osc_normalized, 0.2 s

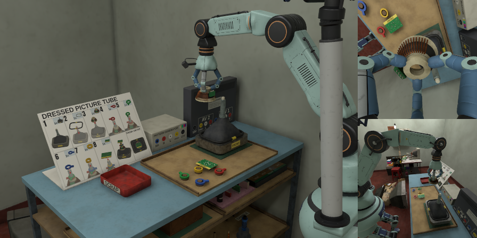R 557 -14 303, -1 0 -100, 53 -85 0, 38, tips 0 -28 133, 23 14 132, -23 13 132. Base. Camera -415 1086 722, 67 -65 -35, -70 -72 0

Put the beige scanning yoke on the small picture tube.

[0.003, -0.038, 0.002, 0.000, 0.000, 0.000, 0.67, 0.000, 0.000, 0.000, 0.000, 0.000, 0.000, 0.000, 0.000, 0.000, 0.000, 0.000, 0.000]
